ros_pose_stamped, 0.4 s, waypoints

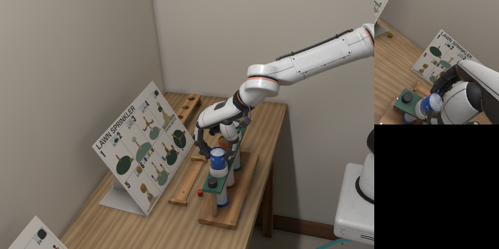R 538 227 232, 0 -3 -100, 100 0 0, 39, tips 22 35 177, 34 95 178, 9 96 178, -14 60 80, -31 60 72. Base. Camera 147 1163 1046, 38 -73 -57, -91 -40 -9
pose: {position: {x: 0.5381, y: 0.2265, z: 0.2316}, orientation: {x: 0.706, y: 0.708, z: -0.008, w: 0.011}}
gripper: {position: 0.0389}
thumb: {thumb_x: 0.0217, thumb_y: 0.0352, thumb_z: 0.1767}
index: {index_x: 0.0335, index_y: 0.0946, index_z: 0.1777}
middle: {middle_x: 0.0092, middle_y: 0.0962, middle_z: 0.1778}
ring: {ring_x: -0.0141, ring_y: 0.0603, ring_z: 0.0797}
little: {little_x: -0.0311, little_y: 0.0596, little_z: 0.0720}
base: {forward: 0.0000, left: 0.0000, turn_left: 0.000}

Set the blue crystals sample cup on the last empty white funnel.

pose: {position: {x: 0.5384, y: 0.2261, z: 0.2213}, orientation: {x: 0.706, y: 0.708, z: -0.008, w: 0.010}}
gripper: {position: 0.0240}
thumb: {thumb_x: 0.0227, thumb_y: 0.0495, thumb_z: 0.1739}
index: {index_x: 0.0325, index_y: 0.0885, index_z: 0.1764}
middle: {middle_x: 0.0091, middle_y: 0.0890, middle_z: 0.1756}
ring: {ring_x: -0.0146, ring_y: 0.0599, ring_z: 0.0798}
little: {little_x: -0.0303, little_y: 0.0592, little_z: 0.0723}
base: {forward: 0.0001, left: 0.0001, turn_left: 0.000}
